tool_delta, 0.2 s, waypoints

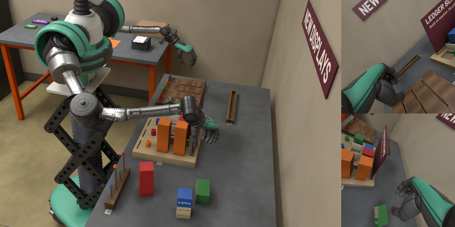R 150 779 979, 1 100 -3, 68 2 73, 37, tips 15 21 124, 21 73 126, 4 73 125, -13 71 122, -29 74 110. L 135 823 1711, 22 97 -10, -88 24 41, 28, tips 15 -25 124, 21 -68 125, 4 -68 125, -12 -69 122, -28 -71 110. Base. Camera 1804, 3 56 83, 100 -5 0

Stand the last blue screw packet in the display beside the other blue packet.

R484463517498512527529t500484500i500516500m500516500r500514501l501517499 L500500500500500500499t501500500i500500500m500500500r500500500l500500500 B500500500
